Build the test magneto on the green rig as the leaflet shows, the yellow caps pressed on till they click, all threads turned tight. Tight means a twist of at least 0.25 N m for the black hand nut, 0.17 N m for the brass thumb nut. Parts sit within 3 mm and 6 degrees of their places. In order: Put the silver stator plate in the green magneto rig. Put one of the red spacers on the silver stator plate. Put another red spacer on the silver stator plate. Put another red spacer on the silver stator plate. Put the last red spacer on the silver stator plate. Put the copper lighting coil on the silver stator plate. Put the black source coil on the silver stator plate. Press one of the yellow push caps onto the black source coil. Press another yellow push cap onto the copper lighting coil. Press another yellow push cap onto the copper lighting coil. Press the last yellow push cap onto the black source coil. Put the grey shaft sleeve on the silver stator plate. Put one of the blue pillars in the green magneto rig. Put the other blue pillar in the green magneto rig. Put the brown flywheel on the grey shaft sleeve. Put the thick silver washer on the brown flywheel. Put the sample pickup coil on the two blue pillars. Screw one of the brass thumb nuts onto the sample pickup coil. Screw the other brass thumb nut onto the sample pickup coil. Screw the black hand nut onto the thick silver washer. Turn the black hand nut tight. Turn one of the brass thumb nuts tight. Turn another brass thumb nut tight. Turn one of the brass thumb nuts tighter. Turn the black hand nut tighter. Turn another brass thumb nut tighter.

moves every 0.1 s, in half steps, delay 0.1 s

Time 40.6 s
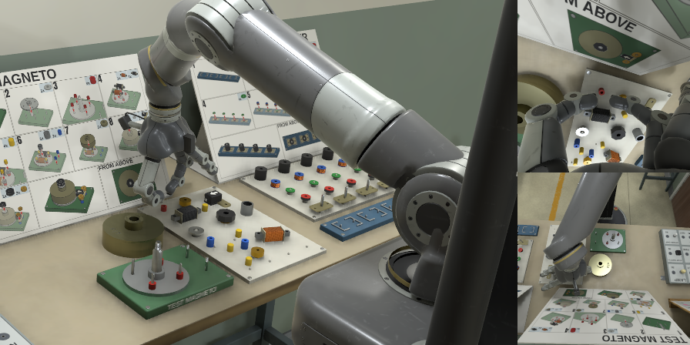C524 R480690633506599510551488585018t500478657i530625657m500519660r470625657e503577542

R504528499
R502520500
R500510500
hold
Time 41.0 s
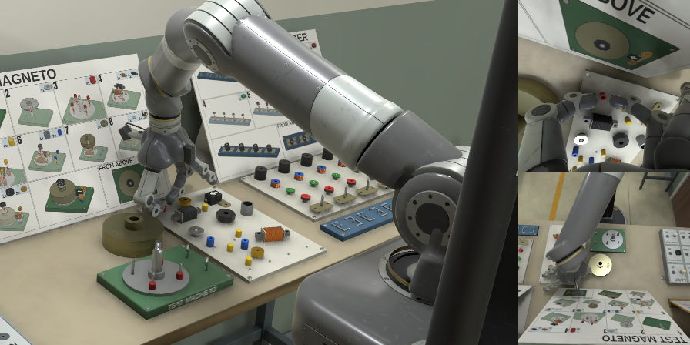C524 R480695633506599510551488585018t500478657i530625657m500519660r470625657e502580543

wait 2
Rt500505500m500496500
hold
Rm500496500
Rt500504500m500496500
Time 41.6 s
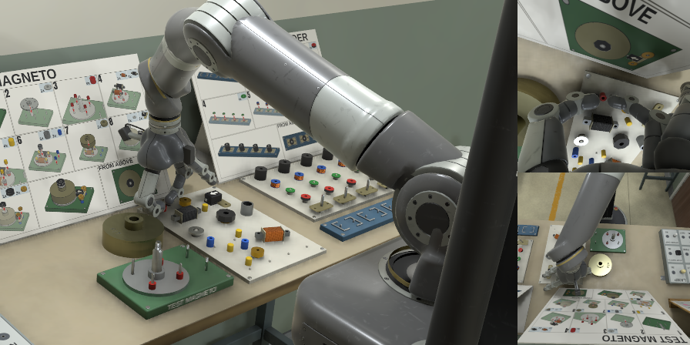C524 R480695633506599510551488585010t500482657i530625657m500515660r470625657e502580543

Rm500496500
Rt500503500m500496500
Rt500504500m500499500
Rt500500499i500499501m500498499r500499501
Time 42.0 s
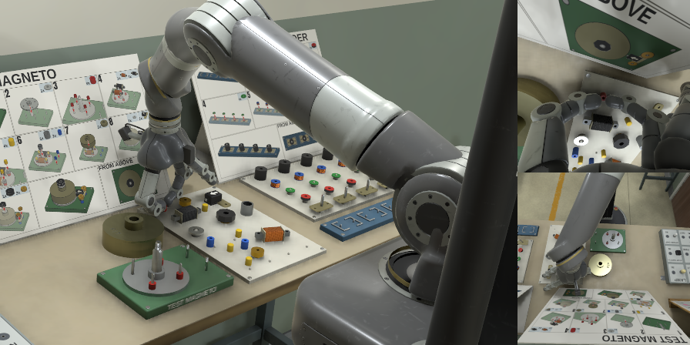C524 R480695633506599510551488585005t500485658i530625657m500513660r470625657e502579543

Rt500500499i500496504m500497498r500495504
Rt500501499i500494505m500495498r500494505
Ri500492506r500493506
Ri500492506r500492506
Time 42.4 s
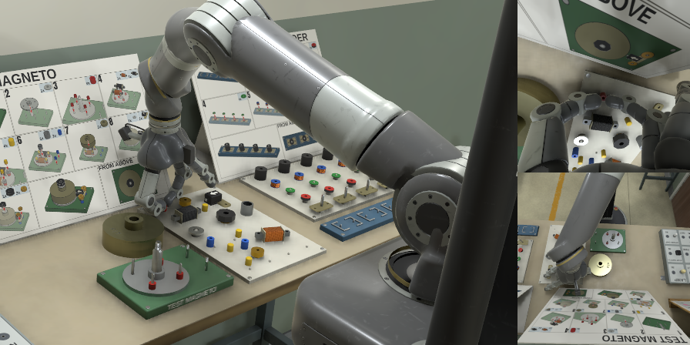C524 R480695633506599510551488585005t500484658i530618662m500512660r470619662e502579543

R500496500i500493505
R500490500i500495504r500497502
R500480498t500502499i500494504r500496502
R499470496
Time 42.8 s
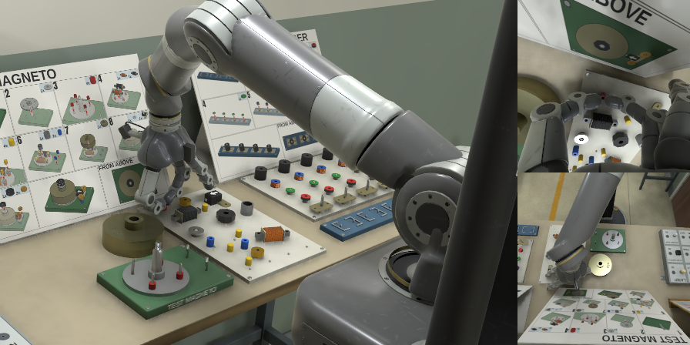C524 R480692633506599510551488585004t500484658i530611667m500511660r470612667e503578542

R498464483500502498500t500503499r500496502
R495464462
R492468438500504500500
R491478418498508500500
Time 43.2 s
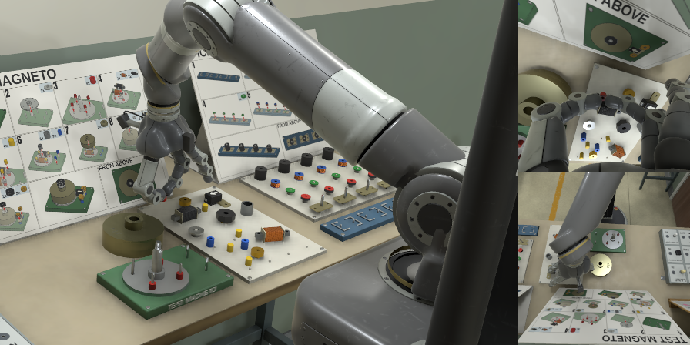C524 R479685625506599511553488584004t500485658i530608669m500511660r470608669e502569535

R490486405498508500500e481456425
R489488401500508500500
R488488398499508498500
R490488399499508498500
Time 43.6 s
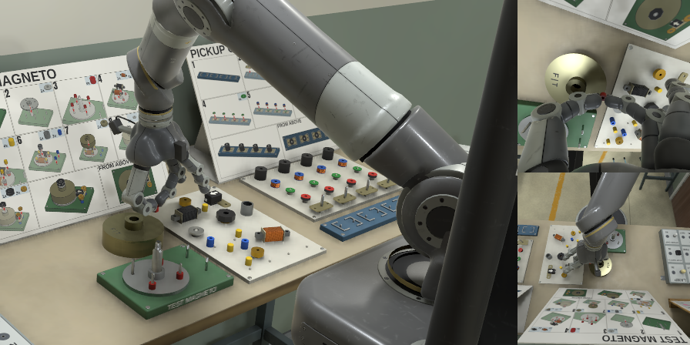C524 R477682604506599510558488581004t500485658i530608669m500511660r470608669e499559518

R490490399499506498500
R490488399498506500500
R489488403498508500500
R488490405499508498500
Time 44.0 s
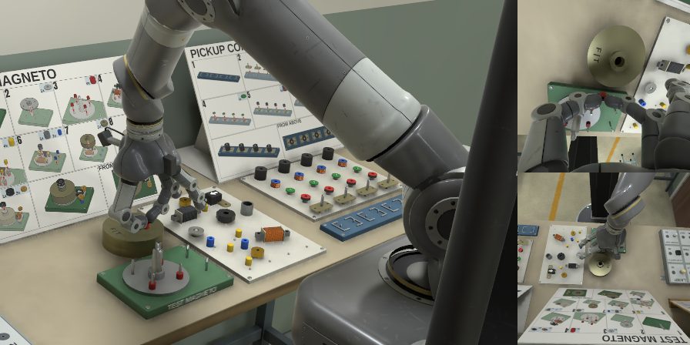C524 R475679582507599510562488577004t500485658i530608669m500511660r470608669e499551502

R488492413499506498500
R491496426498504500500
R494506449498504500500
R496516474
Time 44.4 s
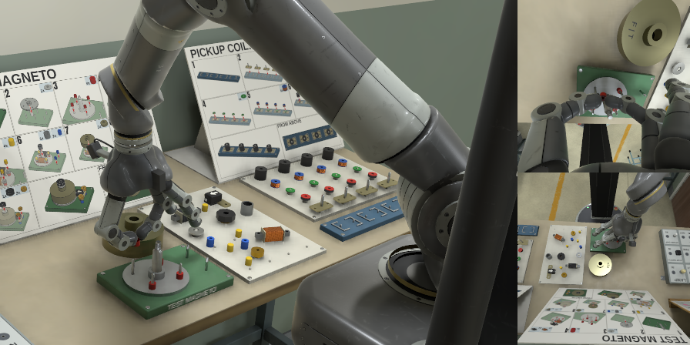C524 R473679566507599509565488575004t500485658i530608669m500511660r470608669e501548490

R498518489
R501510496
hold
hold
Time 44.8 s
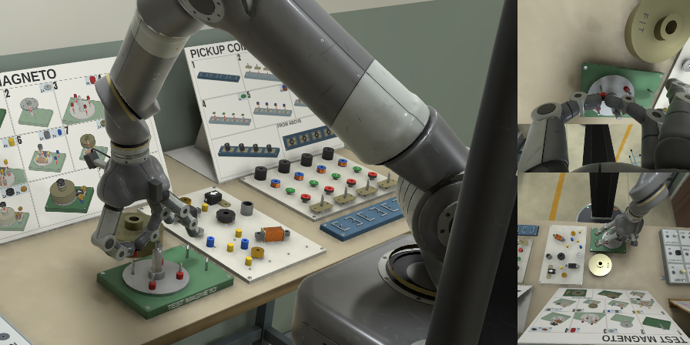C524 R473681564508599509565488575004t500485658i530608669m500511660r470608669e500549490

hold
R500508500
R500516500
R500518502
R500518502
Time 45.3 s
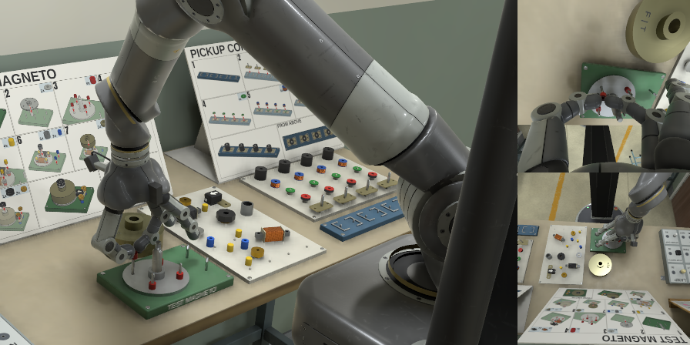C524 R473683564508599508565488575004t500485658i530608669m500511660r470608669e499550491

R502522500
R502526500
R500526500
R500520500502500500500
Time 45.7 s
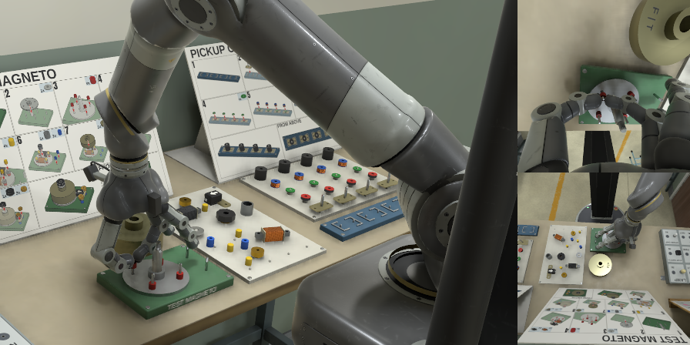C524 R473688564508599509565488575004t500485658i530608669m500512660r470608669e497553492

R500510500
hold
hold
hold
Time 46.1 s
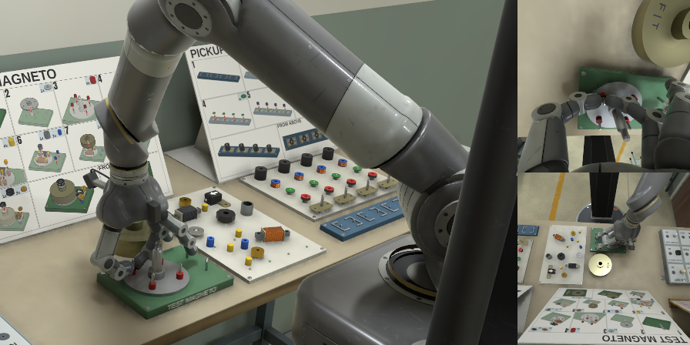C524 R473690564508599509565488575004t500485658i530608669m500512660r470608669e496554492

Rt500501499m500498499
Rt500499500m500499500
Rt500498500m500502500
Rt500497500m500503500
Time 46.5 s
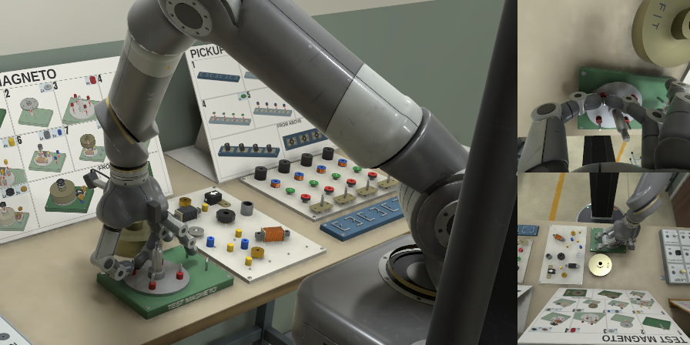C524 R473690564508599509565488575005t500484658i530608669m500512660r470608669e496554492

Rt500496500m500505500
Rt500496500i500505497m500505500r500505497
Ri500511493r500510493
Ri500512491r500511492
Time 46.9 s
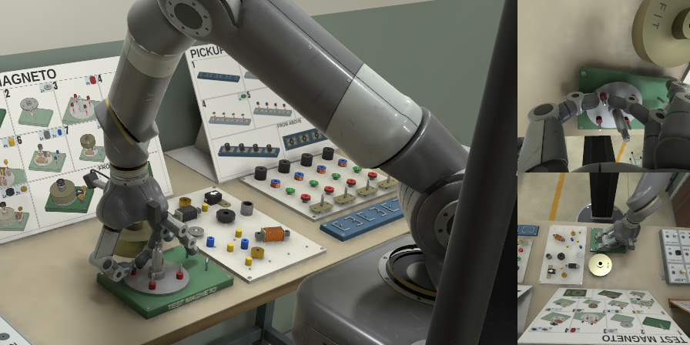C524 R473690564508599509565488575014t500480658i530614665m500518660r470613666e496554492

Ri500509493r500510493
Ri500505496r500507495
R500494500r500504497
R500484500i500504496
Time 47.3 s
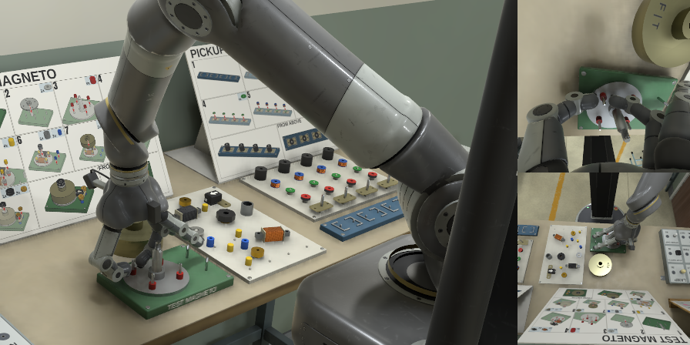C524 R473690564508599509565488575015t500480658i530622660m500518660r470623658e497553492

R500472500r500501499
R502462499
R502462499i500505496r500501499
R500468500r500502498
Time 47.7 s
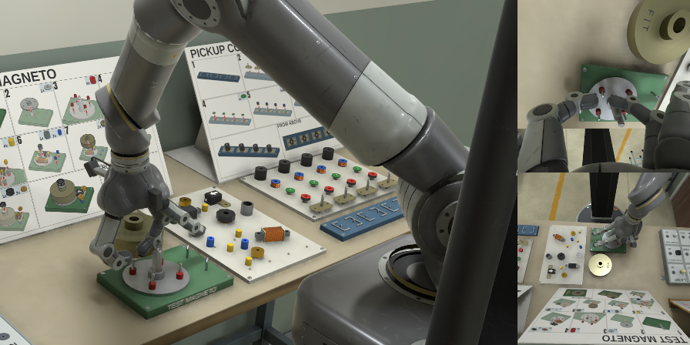C524 R473683564508599510565488575016t500479658i530622659m500518660r470623659e500549490

R500482502i500503497
R498492501
hold
hold
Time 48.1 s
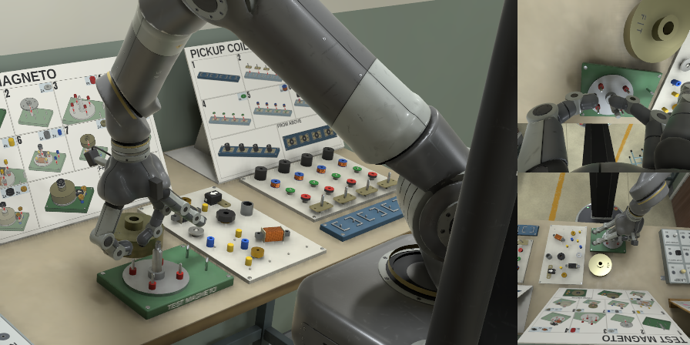C524 R473680564508599509565488575016t500479658i530625656m500518660r470623659e501548490

hold
Rt500497503m500503503
Rt500483514m500518513
Rt500460521m500544520
Rt500443516m500558514
Rt500448505m500550503
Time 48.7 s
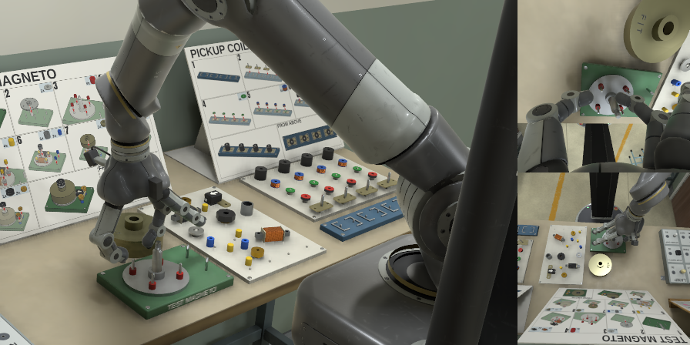C524 R473680564508599509565488575072t500454676i530625656m500550679r470623659e501548490

Rt500464497m500530497
Rt500481495
Rt500492497
Rt500497499
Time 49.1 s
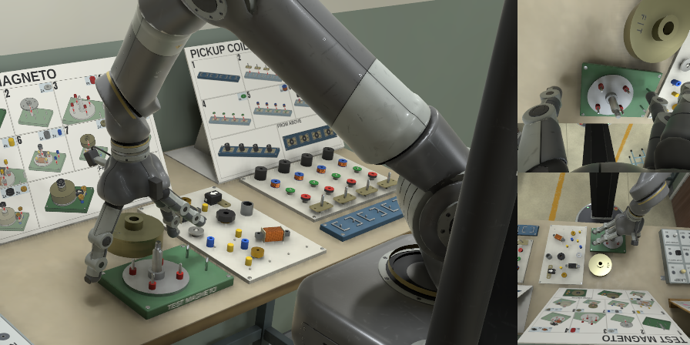C524 R473680564508599509565488575152t500409677i530625656m500590678r470623659e501548490

R502492500t500507500m500491500r500502498
R502476500t500511500m500488500
R509460506500502500500t500511499m500489499
R520446517498506500500t500509499m500490499
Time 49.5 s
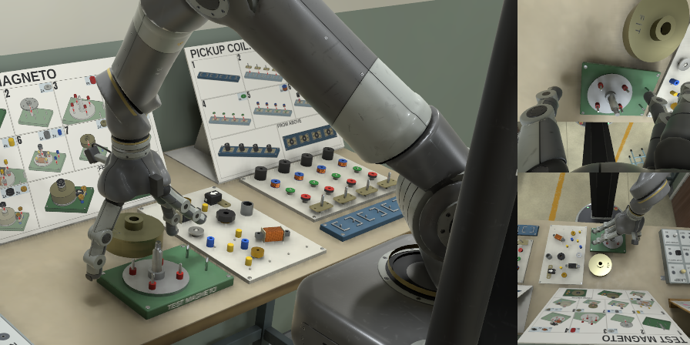C524 R473677564508599509565488575139t500417677i530625656m500580679r470622659e503545489

R543452535498510501500t500507500m500489500
R569472556497516503500t500506500m500488500e521482532
R586496568497520503500t500507500m500487500
R591512576497522503500t500507499m500488500
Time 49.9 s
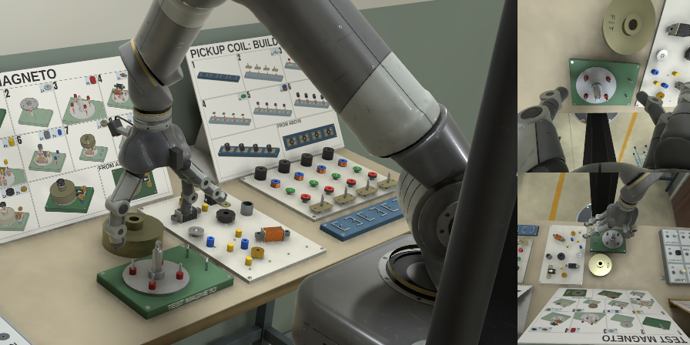C524 R485669574507600507573490568117t500426676i530625656m500566678r470622659e508541496

R595520577497524503500t500508499m500488500
R596522577497524503500t500508499m500490500
R596520577497522503500t500509500m500495500
R596520577497522503500t500509500m500496500
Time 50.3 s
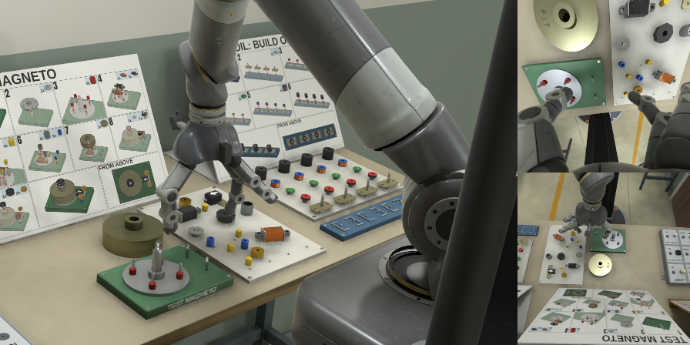C524 R505673591505600503584494555094t500435676i530625656m500552678r470622659e510543513

R593522574499522504500t500510500
R588520571499522504500t500510500
R579520563500520502500t500504500i500497502m500489499r500501499
R565518553501516502500t500499500i500500501m500499500r500503497
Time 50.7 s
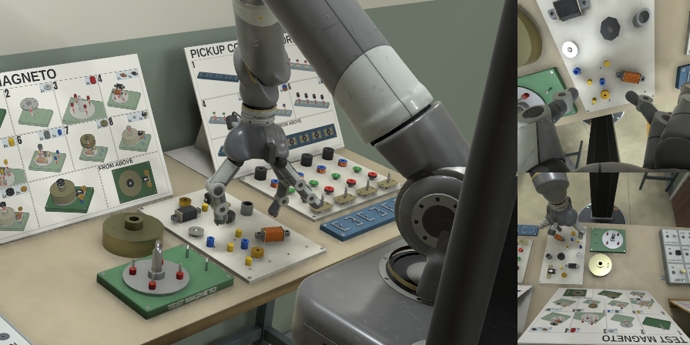C524 R525677607503600501592497540081t500445676i530625657m500549678r470622659e515548530

R545520536501510502500t500503500m500498500r500503497
R524524518502506500500t500503500m500505501r500504496
R511522507
R501510502m500503500r500505496
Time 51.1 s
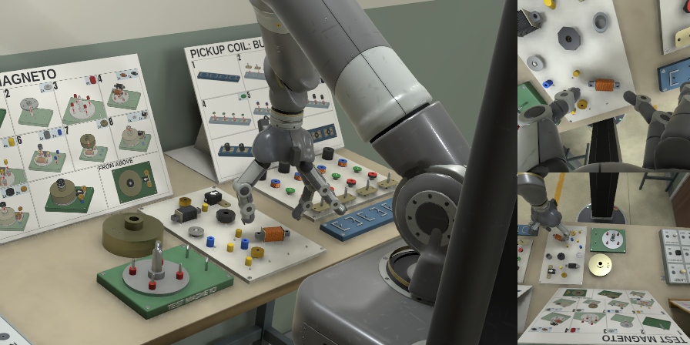C524 R534683613502600500594498533077t500447676i530625657m500547678r470621660e516552537

R500502500500500500500r500503497
hold
Rr500501499
R500504500
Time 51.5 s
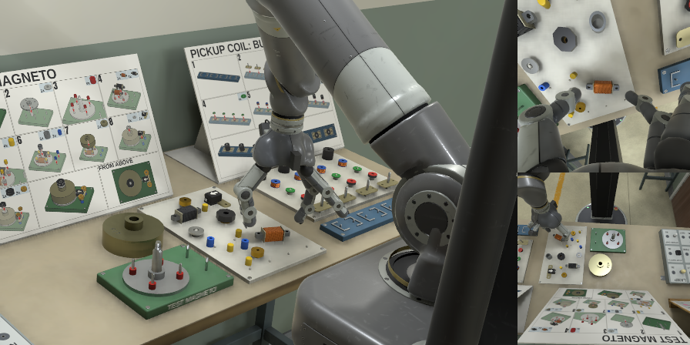C524 R534683614502600500594498533078t500448676i530625657m500549678r470624657e516552538

R500516500
R500526500
R498530500
R498526500
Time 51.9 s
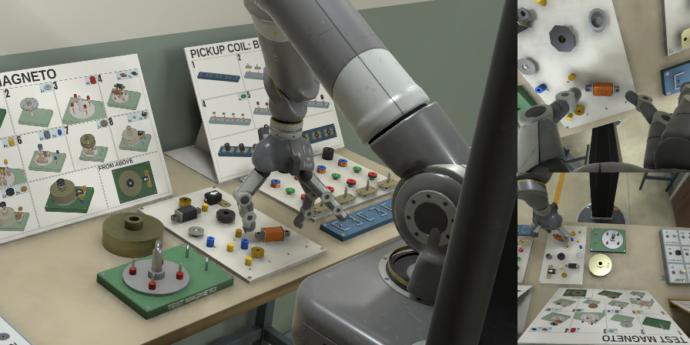C524 R533687614502600500594498533078t500448676i530625657m500549678r470625657e515555540

R500520500
R500512500
hold
hold
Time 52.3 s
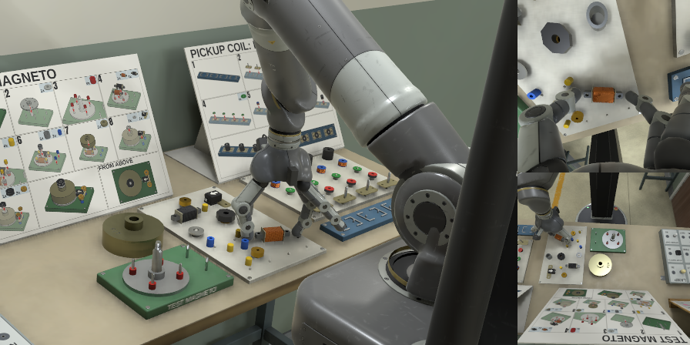C524 R533691614502600500594498533078t500448676i530625657m500549678r470625657e515557541

Rt500504500m500496500
Rt500505500m500495500
Rt500505500m500495500
Rt500505500m500495500
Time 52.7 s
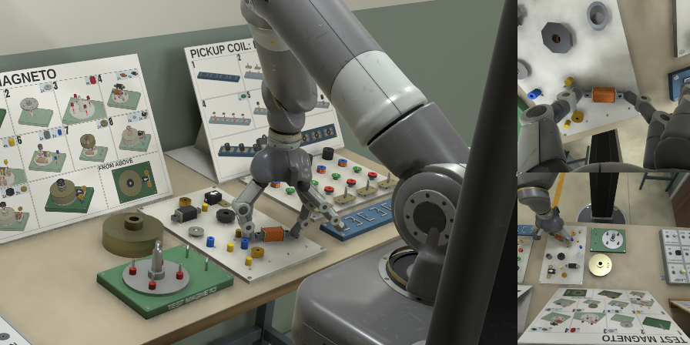C524 R533691614501600500594498533070t500451676i530625657m500545678r470625657e515557541

Rt500505500m500495500
Rt500505500m500499500
Rt500501500m500498500
Rt500504500i500495504m500493499r500495505
Ri500493506r500493506
Ri500492506r500493506
Rt500505499i500492506r500493506
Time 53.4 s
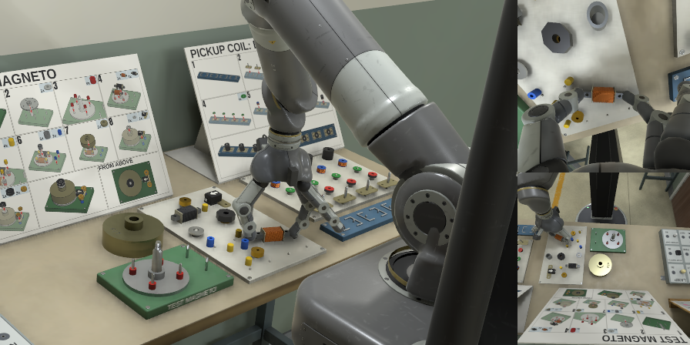C524 R533691614501600500594499533066t500453676i530619661m500543678r470620661e515557541

R500494500i500493505r500493505
R500484500i500494504r500496503
R499470498i500494504m500493499r500498502e498486483
R494458492500498500500i500495504r500497502e498478475
